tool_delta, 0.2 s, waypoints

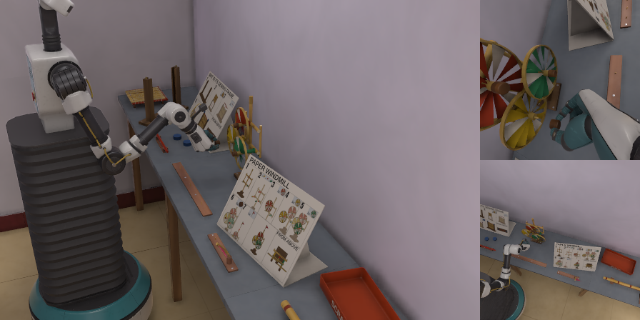R -93 960 1956, 47 49 73, 36 65 -67, 5, tips 16 32 124, 16 60 125, 6 45 63, -10 43 56, -22 42 51. Base. Camera 1917, 0 47 88, 100 -1 0

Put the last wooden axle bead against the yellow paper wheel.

R515503522496512515495t501511497i502488496m500500500r500500500l500500500 B500500500
